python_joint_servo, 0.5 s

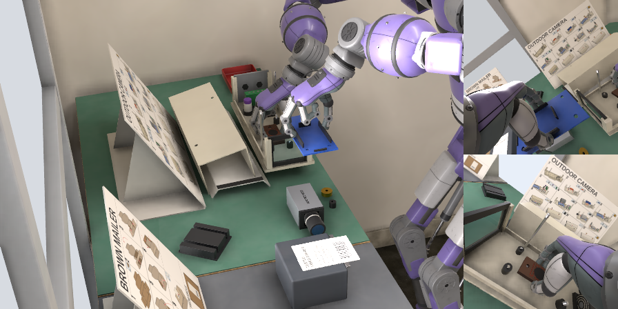R joints 95 39 -95 118 33 -79 88, 481 -76 15, 0 0 -100, 100 -1 0, 34, tips 15 24 125, 24 72 126, 6 72 125, -10 41 58. L joints 136 57 -113 129 61 -69 78, 470 171 162, 0 0 -100, -100 1 0, 59, tips 15 -10 124, 24 -85 126, 7 -85 125, -11 -43 56. Torso joints 462. Base. Camera 908 1471 959, -17 -83 -53, -97 24 -6
right.servo_j([1.663, 0.680, -1.659, 2.057, 0.580, -1.375, 1.535])
right.gripper.move(0.034)
right.move_thumb(0.015, 0.024, 0.125)
right.move_index(0.024, 0.072, 0.126)
right.move_middle(0.006, 0.072, 0.125)
right.move_ring(-0.010, 0.041, 0.058)
left.servo_j([2.366, 1.004, -1.965, 2.254, 1.067, -1.203, 1.365])
left.gripper.move(0.059)
left.move_thumb(0.015, -0.010, 0.124)
left.move_index(0.024, -0.085, 0.126)
left.move_middle(0.007, -0.085, 0.125)
left.move_ring(-0.011, -0.043, 0.056)
torso.move(0.462)
base.move(0.000, 0.000, 0.000)

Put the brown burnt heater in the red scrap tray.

right.servo_j([1.696, 0.687, -1.640, 2.081, 0.624, -1.401, 1.523])
right.gripper.move(0.019)
right.move_thumb(0.016, 0.035, 0.122)
right.move_index(0.023, 0.065, 0.125)
right.move_middle(0.006, 0.068, 0.124)
right.move_ring(-0.010, 0.042, 0.056)
left.servo_j([2.367, 1.004, -1.965, 2.255, 1.068, -1.204, 1.365])
left.gripper.move(0.045)
left.move_thumb(0.015, -0.022, 0.123)
left.move_index(0.023, -0.080, 0.125)
left.move_middle(0.006, -0.078, 0.124)
